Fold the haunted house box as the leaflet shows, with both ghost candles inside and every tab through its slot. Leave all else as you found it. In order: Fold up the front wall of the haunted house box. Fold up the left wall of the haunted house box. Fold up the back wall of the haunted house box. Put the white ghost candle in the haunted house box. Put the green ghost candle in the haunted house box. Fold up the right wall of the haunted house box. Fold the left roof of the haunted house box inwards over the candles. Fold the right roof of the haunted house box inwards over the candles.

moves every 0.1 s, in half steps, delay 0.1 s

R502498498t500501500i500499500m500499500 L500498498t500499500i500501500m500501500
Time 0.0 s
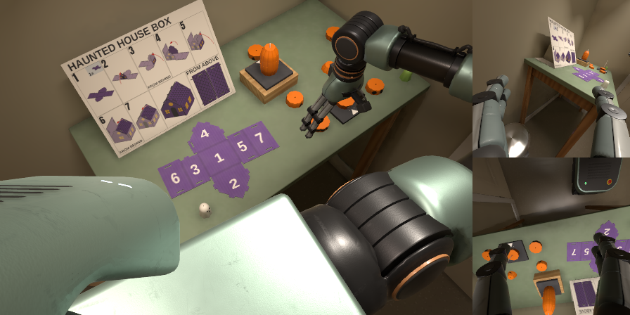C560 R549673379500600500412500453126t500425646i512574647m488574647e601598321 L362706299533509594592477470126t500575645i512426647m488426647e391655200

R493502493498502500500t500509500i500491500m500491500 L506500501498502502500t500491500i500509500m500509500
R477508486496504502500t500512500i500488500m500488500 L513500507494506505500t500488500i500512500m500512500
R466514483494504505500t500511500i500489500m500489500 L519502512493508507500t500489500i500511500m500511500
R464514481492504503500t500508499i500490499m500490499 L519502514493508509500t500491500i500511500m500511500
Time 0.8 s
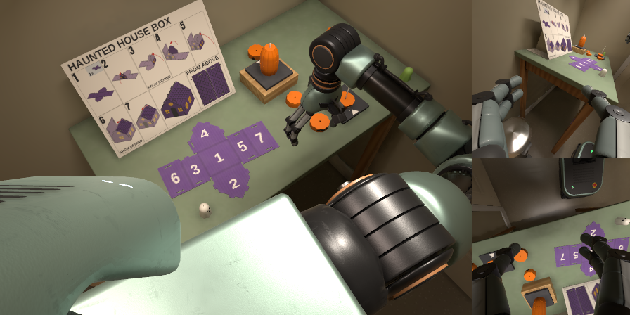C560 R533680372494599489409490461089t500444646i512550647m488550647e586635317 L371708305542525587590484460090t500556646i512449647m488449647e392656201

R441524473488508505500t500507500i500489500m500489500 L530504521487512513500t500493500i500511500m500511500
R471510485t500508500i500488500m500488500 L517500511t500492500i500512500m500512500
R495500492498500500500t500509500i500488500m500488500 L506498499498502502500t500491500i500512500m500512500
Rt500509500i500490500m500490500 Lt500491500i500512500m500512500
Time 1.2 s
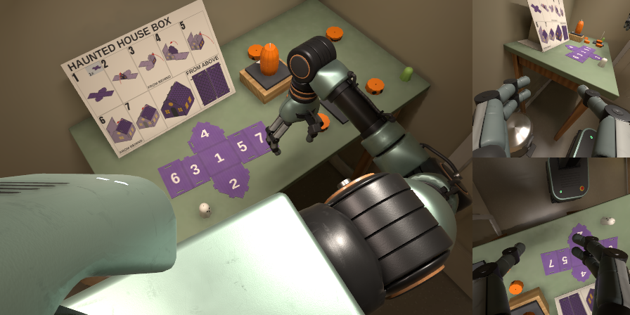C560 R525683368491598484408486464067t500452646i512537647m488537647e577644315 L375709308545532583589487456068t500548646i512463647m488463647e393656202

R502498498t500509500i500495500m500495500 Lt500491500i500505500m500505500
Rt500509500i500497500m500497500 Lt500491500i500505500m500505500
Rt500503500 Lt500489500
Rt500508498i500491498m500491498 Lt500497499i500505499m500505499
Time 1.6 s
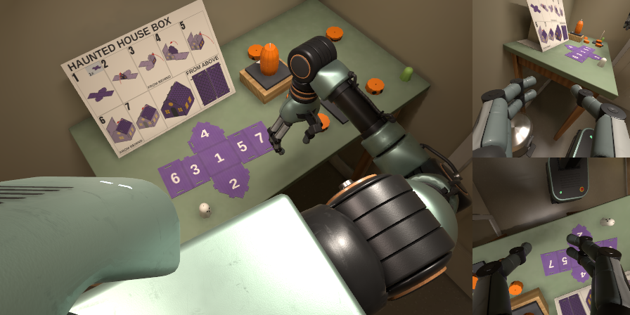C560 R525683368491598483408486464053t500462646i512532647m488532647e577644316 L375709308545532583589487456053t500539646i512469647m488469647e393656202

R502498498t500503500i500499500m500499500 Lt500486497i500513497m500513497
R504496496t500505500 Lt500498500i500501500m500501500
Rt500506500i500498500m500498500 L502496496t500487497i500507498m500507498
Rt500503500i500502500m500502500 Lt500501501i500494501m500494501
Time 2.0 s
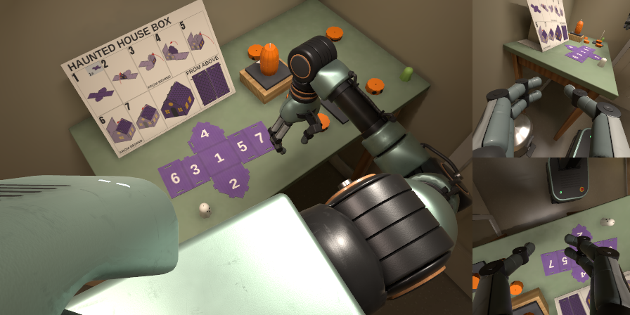C560 R526683368491598484408486464045t500467645i512529647m488529647e577644316 L375709308545532583589487456036t500529645i512476646m488476646e393656202

hold
hold
B500499499
B502492494
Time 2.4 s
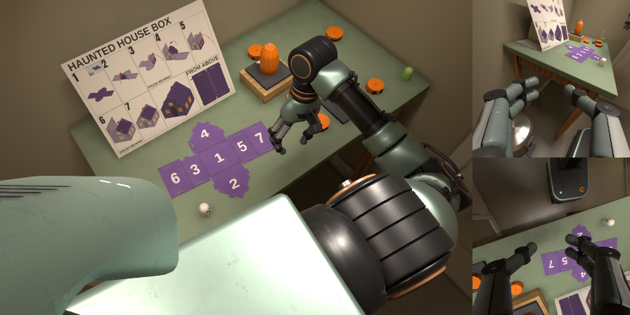C560 R526683368491598484408486464044t500469645i512530646m488530646e577644315 L375709308546532583589487456041t500529645i512472646m488472646e393656202

B505478485
B508462476
B510450468
B511444463
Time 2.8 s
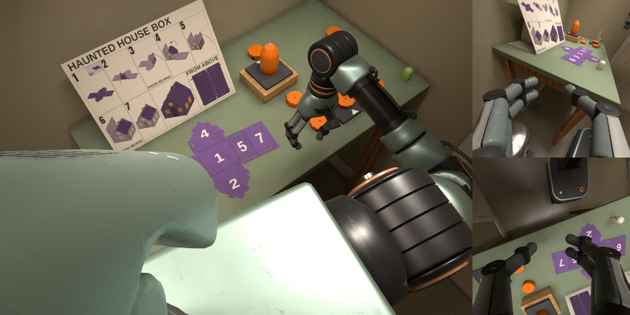C560 R543682373491598484406487470044t500469645i512530646m488530646e593643319 L389709323551532580586487451041t500529645i512472646m488472646e402656217

B511444462
B509451467
B507462474
B504477484
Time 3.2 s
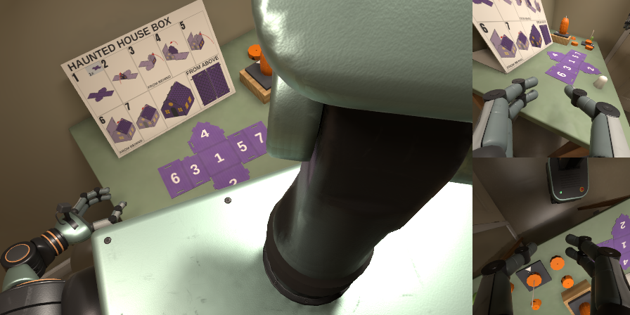C560 R574684382488598485403485479044t500469645i512530646m488530646e613643321 L416708345557533575581487443041t500529645i512472646m488472646e415656235

hold
hold
hold
hold
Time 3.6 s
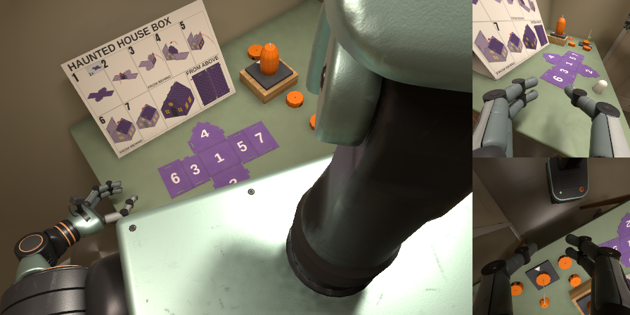C560 R578683381489598485403486481044t500469645i512530646m488530646e620644321 L419709347559532574580487442041t500529645i512472646m488472646e419656241

hold
hold
hold
hold
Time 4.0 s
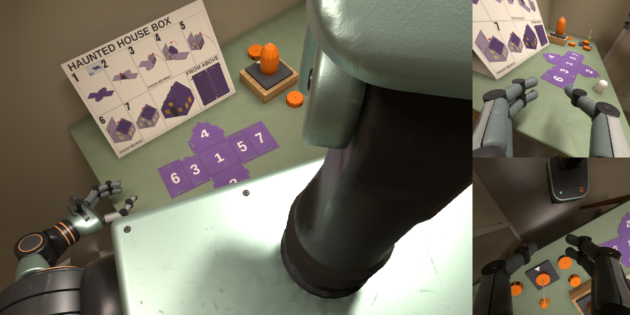C560 R579683382488598485403486481044t500469645i512530646m488530646e620644321 L420709348559532574580487442041t500529645i512472646m488472646e419656241

hold
hold
R465522489495506509500 L523502510493506509500
R430544480489514517500 L546506524487514517500
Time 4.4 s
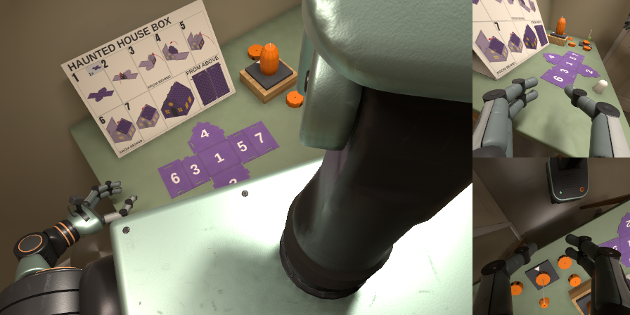C560 R577683381488598485403486481044t500469645i512530646m488530646e620644321 L420709348559533574580487441041t500529645i512472646m488472646e419656241

R412554478486516519500 L553506529484516520500
R408554480485514517500 L551506528484514520500
R406552482487512513500 L546506524486514519500
R406548478487512513500 L546506524486514519500
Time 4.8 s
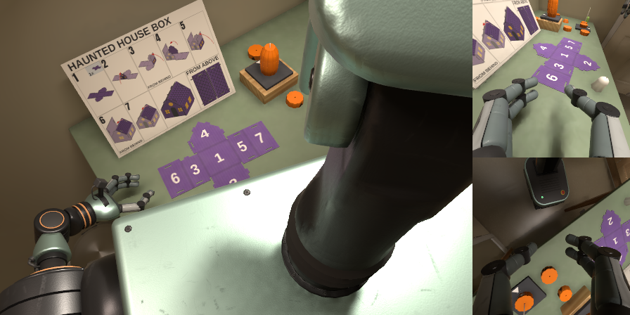C560 R556696377472593476405470495044t500469645i512530646m488530646e600658318 L432711354561550561574492433041t500529645i512472646m488472646e426661247

R406542476485512511500 L546506524486514519500
R406538476485510511500 L548506524486514519500
R403532474483510512500 L553506527484514522500
R401526471481510510500 L557506531482516522500
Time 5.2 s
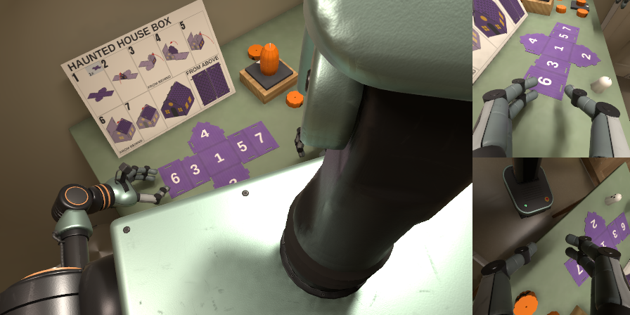C560 R538704373464588469407463505044t500469645i512530646m488530646e586662316 L441713358559563551569494428041t500529645i512471646m488472646e432663253

R403522470479510508500 L557508529482516522500
R401520469479510510500 L557510527484516522500
R399524471479510510500 L555508527484516522500
R399528475481510508500 L550508526484514520500
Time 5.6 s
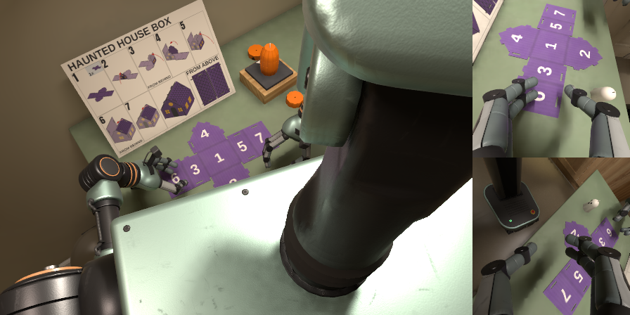C560 R517709367455580459411459517044t500469645i512530646m488530646e569664315 L452716365553577536561495421041t500529645i512471646m488472646e445666266

R400534481483508508500 L548506524486514519500
R410534486484508505500 L540506521487512517500
R441522489 L527500514493508511500
hold
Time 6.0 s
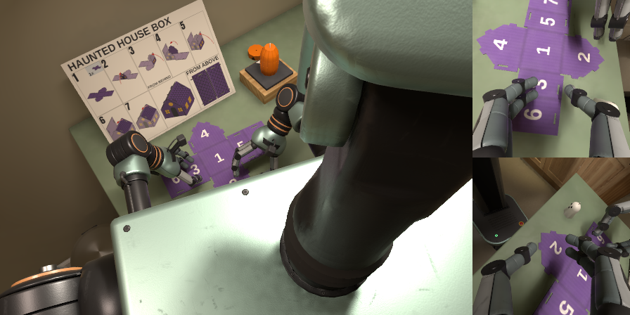C560 R496716363449571452414458528044t500469645i512530646m488530646e553662317 L462717370545586523554495416041t500529645i512471646m488471646e458664279

L502498496
R504496496500500502500
R502498498
hold
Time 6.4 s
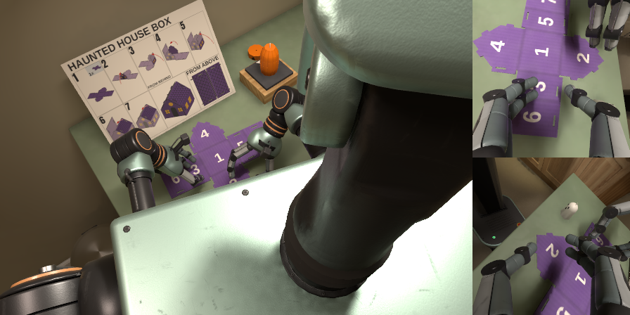C560 R496716363449571452414457528044t500469645i512530646m488530646e553662317 L462717369545586523554495416041t500529645i512471646m488472646e459664279

hold
hold
hold
R500518498 L500520500500490498500
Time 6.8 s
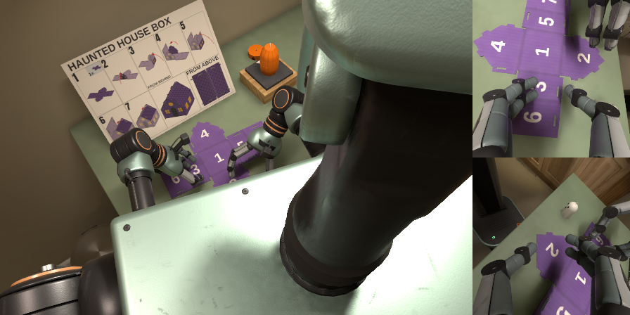C560 R496716363449571452414457528044t500469645i512530646m488530646e553662317 L462718370545586523554495416041t500529645i512471646m488472646e459664279

R498536500502500498500 L502540504502482496500
R498534502 L502544500502486498500
R496520502 L502530498502494500500
R498508500 L501518494
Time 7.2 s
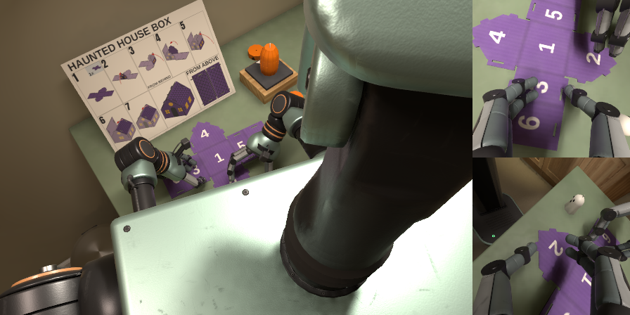C560 R495722363449572452414458528044t500469645i512530646m488530646e553661319 L462724371544585528561495421040t500530645i512471646m488473645e458664278

R500502498 Lm500497502
Lm500496502
Rt500499500 Lm500496503
R498500500 Lm500495503
R492498503 L503516492
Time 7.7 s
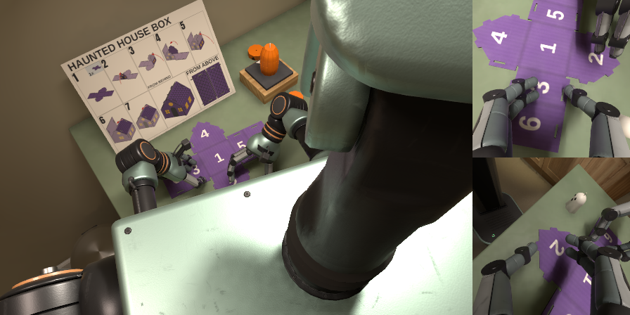C560 R495723363449572452414458528043t500470645i512530646m488530646e552661320 L462724371543585530561497421040t500530645i512471646m488474645e459664278

R486498503t500498501 L505518491m500494504
R484498503 L507518491m500493504
R486498503 L509520489
Lm500492504
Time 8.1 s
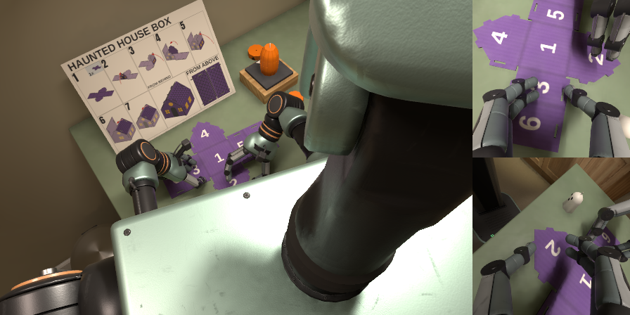C560 R493722364450572452414458528047t500466646i512530646m488530646e551660321 L462724371542585530561498421040t500530645i512471646m488473645e459665278

Rt500502499 Lm500492504
Rt500503499
Rt500504499
Lm500492504
R494490503t500505500
R492476505
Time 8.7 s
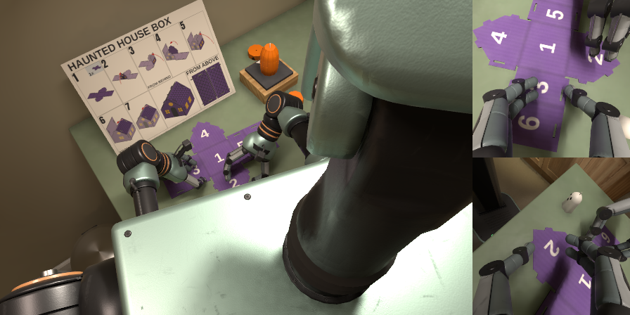C560 R493722364450572452413459528047t500466645i512530646m488530646e550660321 L462724370542585530561498421041t500530645i512471646m488472646e459665277

R491462507t500506499 Lm500491505
R487454513t500507499
R482448522t500508499
R477444534t500509499 Lm500490504
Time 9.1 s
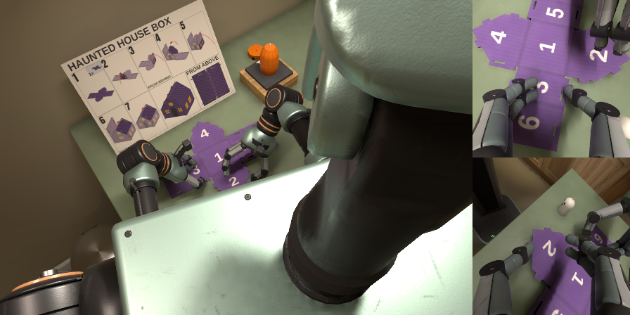C560 R492716365450572452413459528049t500465646i512530646m488530646e550660321 L462724370542586531561498421041t500530645i512471646m488472646e459665277

R472450543t500510498
R466458549t500511498
R463470556t500512498
R459482560t500512498 L506524497
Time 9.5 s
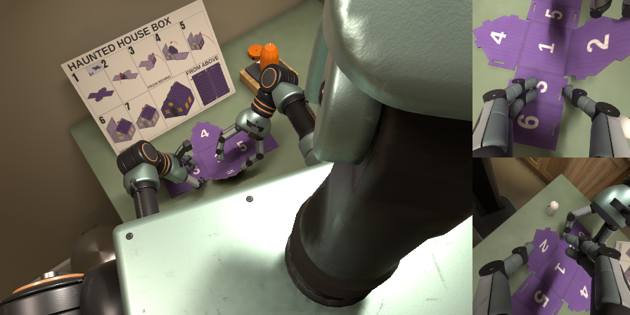C560 R488705372451572452413459528048t500465646i512530646m488530646e547655328 L462724370542586531561498421042t500530645i512471646m488471647e460665277

R457496562t500511499
R462504552 Lm500492503
R487502513
R518494472t500499501 Lm500490503
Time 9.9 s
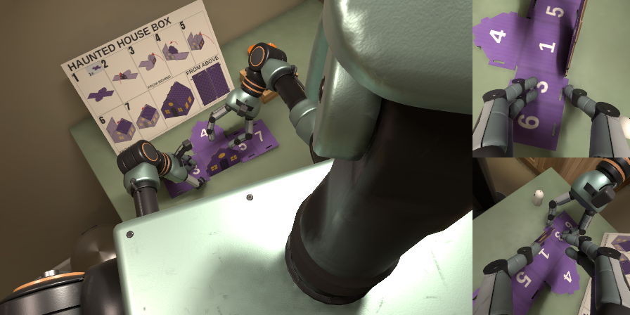C560 R482702385450572452413459528036t500477644i512530646m488530646e543644342 L462724371542586531562498421041t500530645i512471646m488473647e460665277

R542492448t500497502 L507522491m500488503
R551496443500502504500t500495502 L507518491
R548506456499510510500t500493501 L505516491m500487503
R534516477499520516500 L503510494m500488503
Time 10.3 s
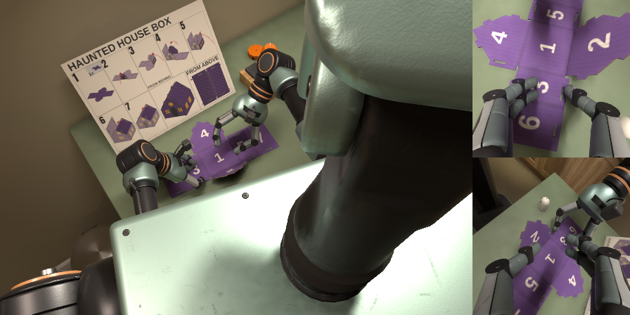C560 R488701377449572453414458528039t500474645i512530646m488530646e547654331 L462724370542585530561498421041t500530645i512471646m488472646e459665277

R525522488500528520500t500496500 L502506496
R521522488500530522500 L502500498m500489503
R523522486500530522500 L502496498
R523522488500530522500 L502492496
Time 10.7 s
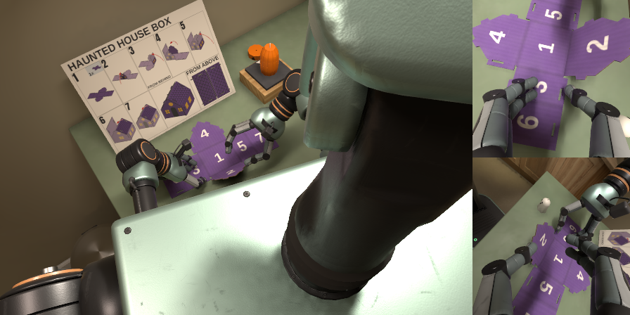C560 R495705373431563466429446544044t500469646i512530646m488530646e561664316 L462723370543586529561496421043t500530645i512471646m488468648e459665277

R523522486500530522500 L500490498m500494501
R523520486502530522500 L500488498m500502499
R523520486502530522500 L500484498m500509498
R523520486500530522500 L500484496m500509497
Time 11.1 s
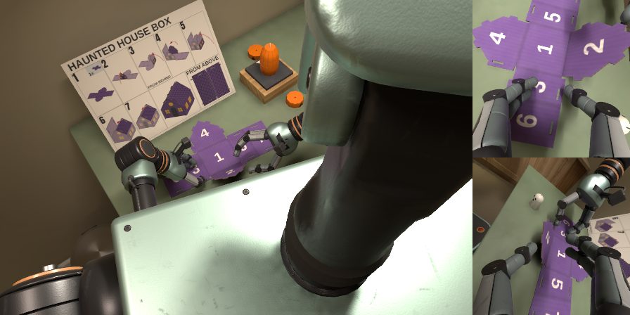C560 R498709371417553480446437556044t500469646i512530646m488530646e570666307 L462722370544585528561495421046t500530645i512471646m488461649e459665277

R521522484500530522500 L500486498m500507498
R521522486502530520500 L500488498
R515516491501522514500 L498490500
hold
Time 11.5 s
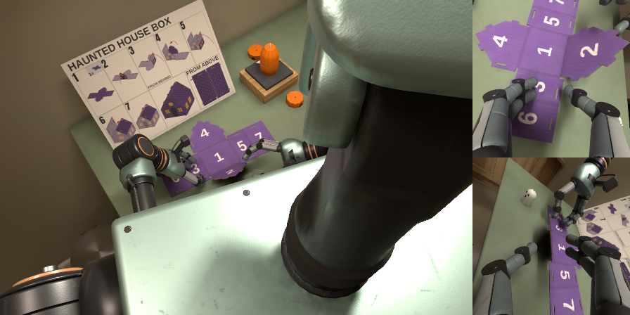C560 R503714369408539500470430565044t500469646i512530646m488530646e578667296 L462719370544585528561495421042t500530645i512471646m488470647e459665277

R500500498500502502500
hold
R498500498t500503500i500498500m500498500 L502498496t500503500i500497500m500498500
R480506498t500505500i500495500m500495500 L506492479505496491500t500511500i500489500m500490500
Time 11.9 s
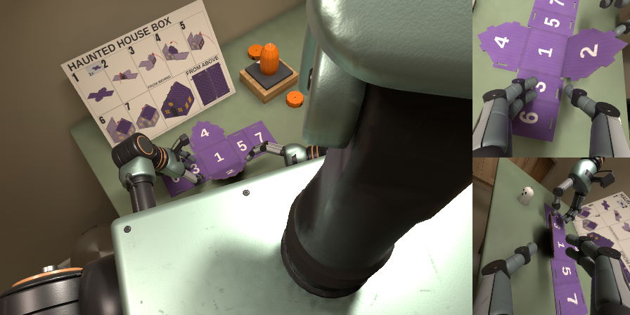C560 R503714369407537504475429566044t500469646i512530646m488530646e579667294 L462719370544585528561495421042t500530645i512471646m488470647e459665277

R458514498502500500500t500505500 L512484459512492479500t500520500i500481500m500481500
R444520497502502502500t500505500i500495500m500495500 L519480444516490473500t500525500i500475500m500475500
R442520497t500505500i500495500m500495500 L529480441516490473500t500527500i500472500m500472500
R460514498502500500500t500505500i500495500m500495500 L524480432516490473500t500521500i500478500m500478500
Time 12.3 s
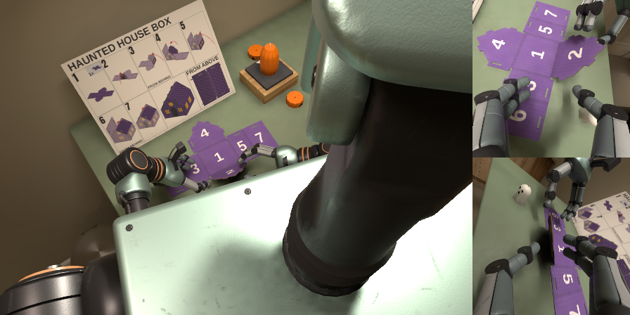C560 R495718369407536505476428566033t500475646i512525646m488525646e570667296 L465715362553576537564492424083t500551646i512451647m488451647e459667262

Rt500505500i500495500m500495500 L509480421516492474500
R500500500t500505500i500495500m500495500 L494490412514492477500t500506499
Rt500505500i500495500m500495500 L486504409514492477500
Rt500505500i500495500m500495500 L497530420516494476500t500501500i500499500
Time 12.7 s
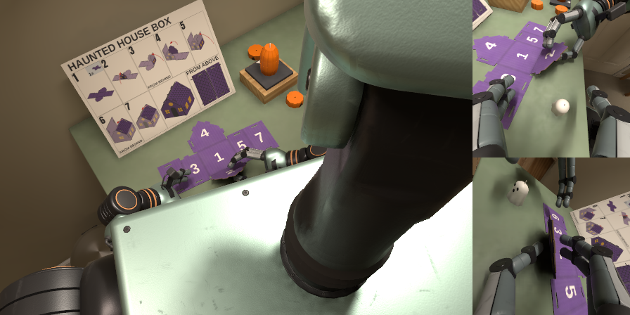C560 R491719369407536505475428565022t500481646i512519646m488519646e568667296 L467712346563562548567488427117t500567646i512434647m488433647e452666240

Rt500505500i500495500m500495500 L512556435518494478500t500501500
Rt500505500i500495500m500495500 L517548462513494485500
Rt500505500i500495500m500495500 L511520487
Rt500505500i500495500m500495500
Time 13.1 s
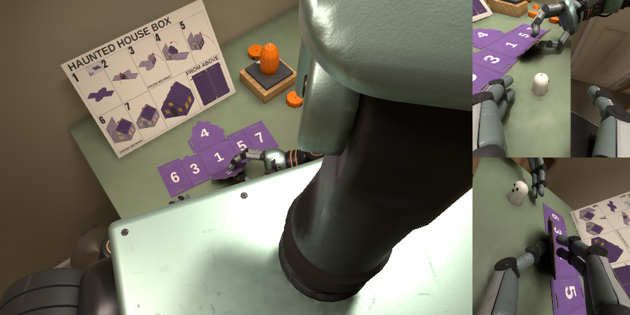C560 R491719369407536505475428565010t500486646i512514646m488514646e568667297 L468720335568548556569486429118t500568645i512433647m488433647e452664232

Rt500505500i500495500m500495500 L502500498
Rt500505500i500495500m500495500
Rt500505500i500495500m500495500
Rt500501500i500495500m500495500
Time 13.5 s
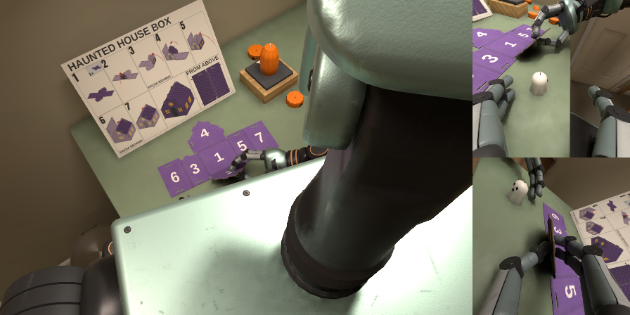C560 R491719369407536505475428565000t500492646i512509647m488509647e568667297 L468720335568548556569486429118t500568645i512433647m488433647e452664232

Rt500510495i500493497m500493497
Rt500522486i500483491m500483491
Rt500533477i500476485m500476485
Rt500532477m500476485
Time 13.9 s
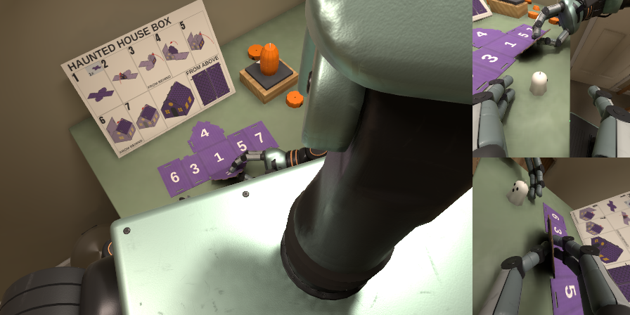C560 R491719369407536505475428565000t500493645i512506646m488507646e568667297 L468720335568548556569486429118t500568645i512433647m488433647e452664232

Ri500476485m500475485 L502498500
Ri500476486
Rt500531479
hold
hold
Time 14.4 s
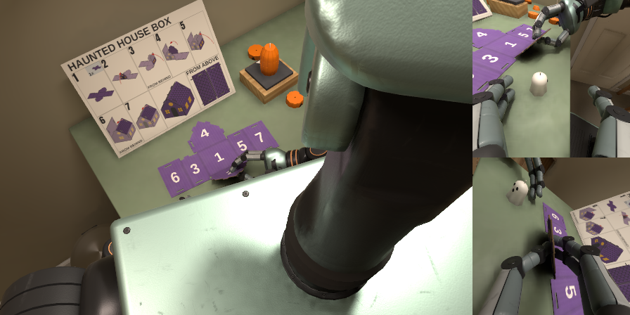C560 R491719369407536505475428565000t500494644i512506646m488507646e568667297 L469720335568548556569486429118t500568645i512433647m488433647e452664232

R502464498
R506428499 L504498498500502500500
R529414513500492500500 L510500505500506498500
R550424526498486498500 L517502511502510498500
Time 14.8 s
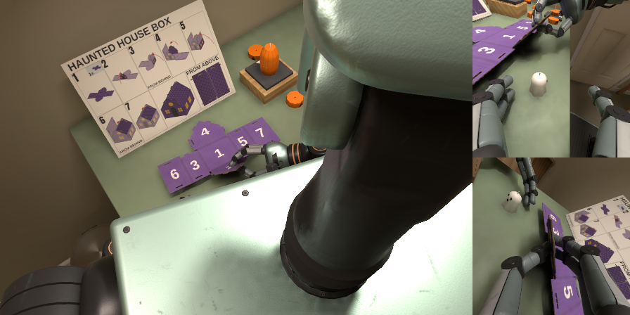C560 R492710369407536504475428565000t500494644i512506646m488507646e569668294 L469720335568548555568486428118t500568645i512433647m488433647e452664232

R542450524 L515502511
R517482509498496500500
hold
hold
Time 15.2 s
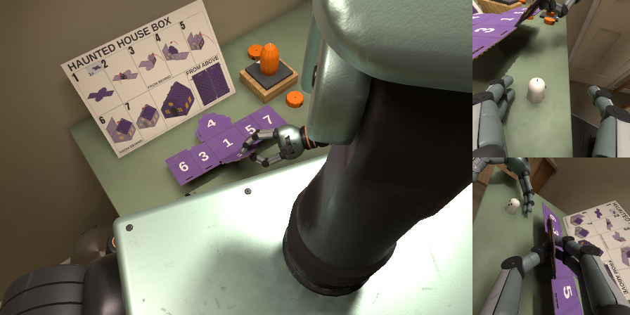C560 R499702373407537498470429564000t500494644i512506646m488507646e576667299 L471721337571547553565486425118t500568645i512433647m488433647e453665236

hold
R500498498500500502500
hold
L500498500
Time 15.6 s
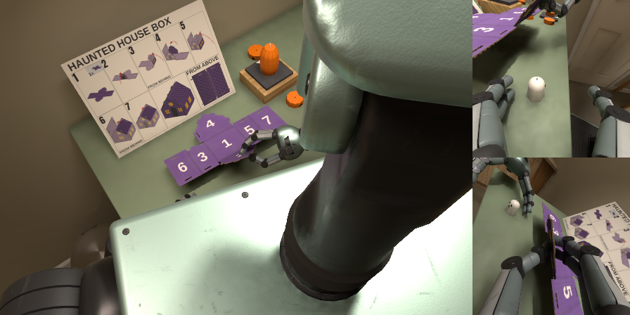C560 R498702373407537498471429564000t500494644i512506646m488507646e576667299 L471721337571547553565486425118t500568645i512433647m488433647e453665235

hold
hold
hold
hold
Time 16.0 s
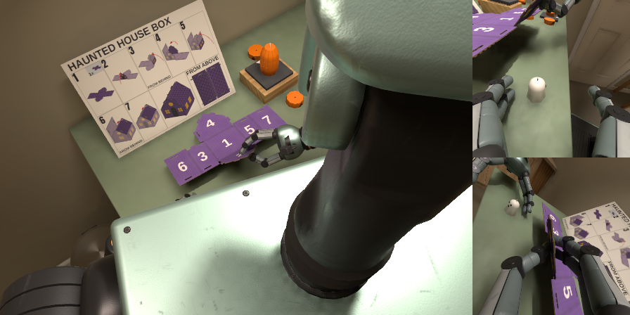C560 R498702373407536498471429564000t500494644i512506646m488507646e576667299 L471721337571547553565486425118t500568645i512433647m488433647e453665235

R496496504487502493500 L479500538
R491494509477502486500 L462498572
R487504513472502482500 L474494565
R489518515472500482500 L499492532
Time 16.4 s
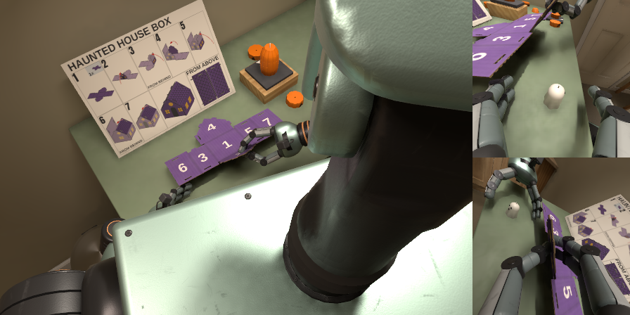C560 R497701374409542495467438572000t500494644i512506646m488507646e574667301 L466721346571547553565486425118t500568645i512433647m488433647e450666243

R493522511472500482500 L513490513
R495520507474500482500 L519486508
R495520509474500482500 L519488508
R493522511474500482500 L515490511
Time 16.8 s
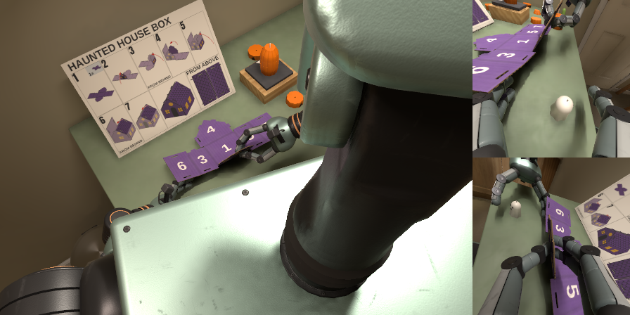C560 R495707377416552484460461583000t500494644i512506646m488507646e568665311 L469719350571547553565486425118t500568645i512433647m488433647e452667247

R493522511474500484500 L517492513
R493522509474500484500 L519494512
R495522509476500484500 L521494512
R497522506479500486500 L523494512
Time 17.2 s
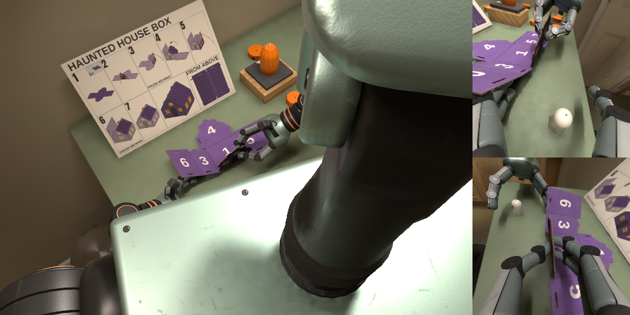C560 R494712379422557474457482589000t500494644i512506646m488507646e563662320 L473718353571547553565486425118t500568645i512433647m488433647e455667249

R497522506479500486500 L523494510
R496520504479500486500 L519496510
R496512504487500489500 L513496507
Li500500499
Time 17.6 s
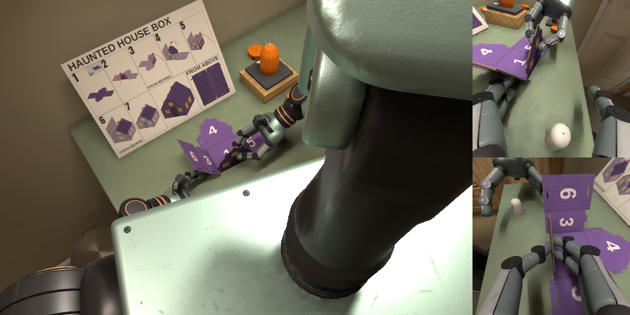C560 R493716381427559466456497590000t500494644i512506646m488507646e559659328 L477717355571547553565486425118t500568645i512433647m488433647e459667251

hold
hold
Rt500530480i500475486
L500500500
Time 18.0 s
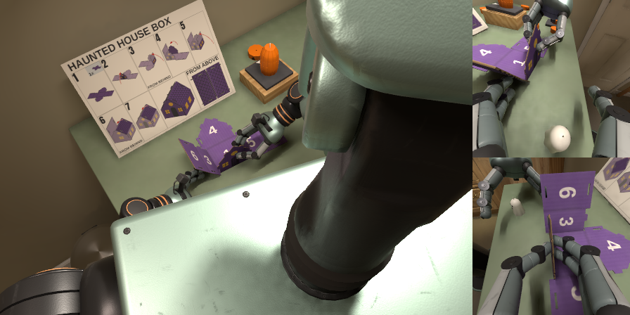C560 R493716381427559466456498590000t500494644i512506646m488507646e559658328 L477717355571547553565486425119t500568645i512433646m488433647e459667251

L511504507500504500500i500501501
R503508494502500500500 L524510518500508500500
L530510521
L526504516
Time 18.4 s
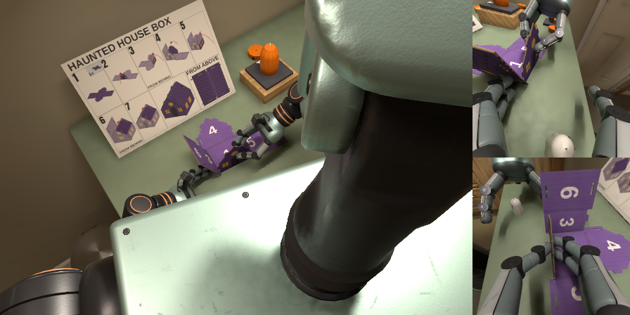C560 R493716381427559467456497590000t500494644i512506646m488507646e559659328 L480719357573547551563486423119t500568645i512433646m488433647e460667255

L521502510
L521502510
L515502507
L506500503500502500500i500502501
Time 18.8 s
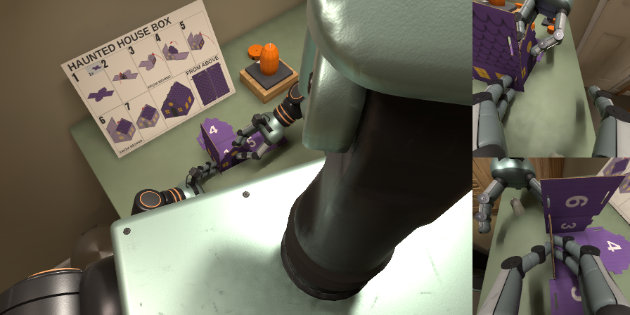C560 R493716381427559467457496590000t500494644i512506646m488507646e559659327 L484719360572547551563486423120t500568645i512431646m488433647e464667258

hold
Li500504502
hold
R501506494502498502500 L474498502500514500500i500505502
R503506490508498503500 L434496502498528500500
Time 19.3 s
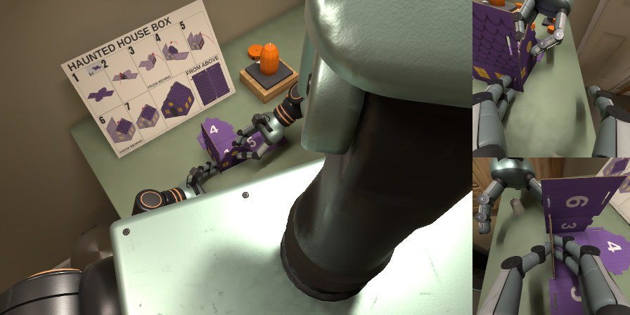C560 R493716381426559467456496590000t500494644i512506646m488507646e559659327 L483719360574547549560487422119t500568645i512432647m488433647e462667259

R505508488515500507500 L417498519498530500500i500503500
R507508483521500512500 L429500542498522500500i500499499
R510508481525500514500 L449502559500516502500
R510510481527500514500 L457504562500514504500
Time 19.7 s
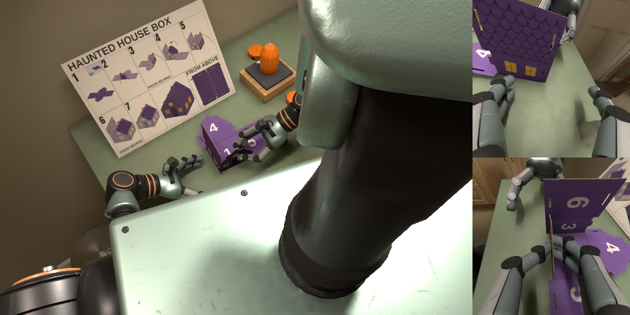C560 R494716379423558474457483589000t500494644i512506646m488506646e562661322 L470720366580547536547486413117t500568645i512435647m488433647e449666271

R509510483525500514500 L461504556498512504500
R509510485521500512500 L464504547498510502500i500499500
R507508487519500508500 L470504543498508502500
R505508491514500505500 L500500542
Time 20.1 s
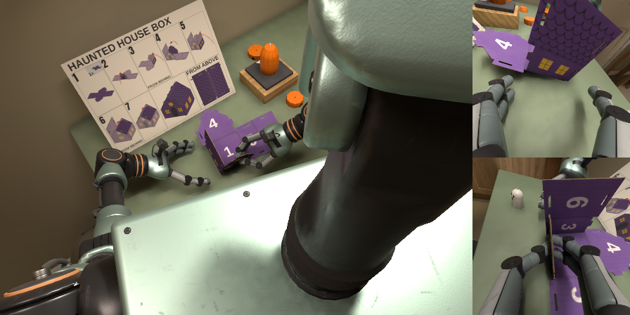C560 R495716376418554483459464584000t500494644i512506646m488506646e566665314 L462721377583548529540486409118t500568646i512433647m488433647e440657292

L542498540
R500504502494500497500 L551500528
R497504506479500490500 L525498514
R493502513473500484500 L504498502
